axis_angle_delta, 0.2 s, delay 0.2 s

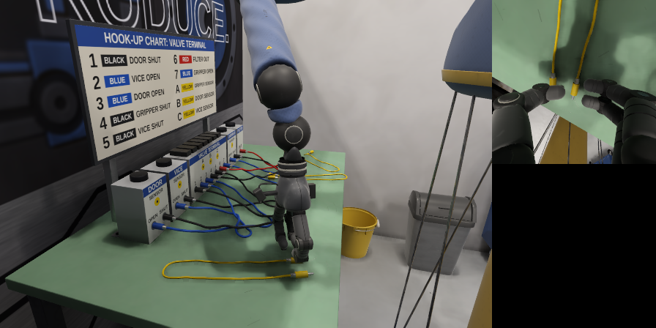R 550 35 879, -4 15 -99, 13 -98 -16, 28, tips 0 -26 159, 15 25 160, -15 24 160. Base. Camera 673 596 1287, -3 -94 -33, -100 3 0

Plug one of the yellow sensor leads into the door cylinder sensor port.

position: 0.0 0.0 -2.5; rotation: 0.24 0.97 0.07 0.4; gripper: 2.8; thumb: 0.0 0.0 0.0; index: 0.0 0.1 0.0; middle: 0.0 0.0 0.0
base: 0.0 0.0 0.0
